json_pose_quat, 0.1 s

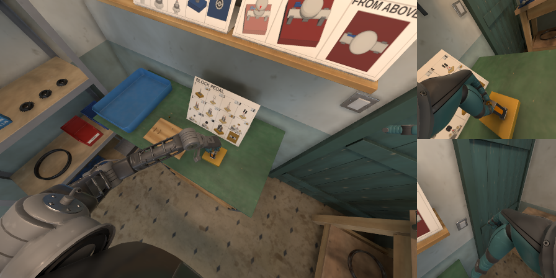R 539 -258 612, 49 29 -82, 50 -87 0, 96, tips 15 -12 123, 21 106 124, 4 106 125, -13 107 122. L 463 150 142, 1 0 -100, -79 61 0, 4, tips 15 -33 125, 16 -61 125, 6 -43 73, -10 -40 66. Base. Head 31 64. Camera 213 32 846, 38 22 -90, 51 -86 0
{"right": {"position": [0.539, -0.258, 0.612], "rotation": [0.079, -0.922, -0.247, -0.289], "gripper": 0.096, "thumb": [0.015, -0.012, 0.123], "index": [0.021, 0.106, 0.124], "middle": [0.004, 0.106, 0.125], "ring": [-0.013, 0.107, 0.122]}, "left": {"position": [0.463, 0.150, 0.142], "rotation": [0.003, -0.441, 0.898, -0.001], "gripper": 0.004, "thumb": [0.015, -0.033, 0.125], "index": [0.016, -0.061, 0.125], "middle": [0.006, -0.043, 0.073], "ring": [-0.010, -0.040, 0.066]}, "base": [0.000, 0.000, 0.000], "head": [0.533, 1.115]}

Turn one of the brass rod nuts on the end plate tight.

{"left": {"position": [0.464, 0.149, 0.141], "rotation": [0.003, -0.439, 0.899, -0.001], "gripper": 0.002, "thumb": [0.015, -0.036, 0.124], "index": [0.015, -0.060, 0.125], "middle": [0.006, -0.044, 0.074]}}
